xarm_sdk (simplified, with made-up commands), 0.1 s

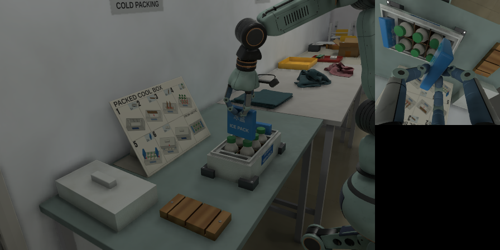R 351 191 236, 16 -9 -98, 20 98 -5, 18, tips 0 -24 146, 10 8 144, -9 9 144. Base. Camera -36 1012 566, 55 -75 -38, -82 -57 -6
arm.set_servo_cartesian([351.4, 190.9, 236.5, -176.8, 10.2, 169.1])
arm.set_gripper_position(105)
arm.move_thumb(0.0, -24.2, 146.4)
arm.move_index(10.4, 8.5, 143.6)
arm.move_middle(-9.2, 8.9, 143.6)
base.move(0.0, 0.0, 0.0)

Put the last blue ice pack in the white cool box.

arm.set_servo_cartesian([363.3, 214.9, 207.5, -177.3, 10.2, 177.0])
arm.set_gripper_position(15)
arm.move_thumb(0.0, 1.7, 132.4)
arm.move_index(7.7, -9.1, 137.2)
arm.move_middle(-5.4, -10.0, 136.4)
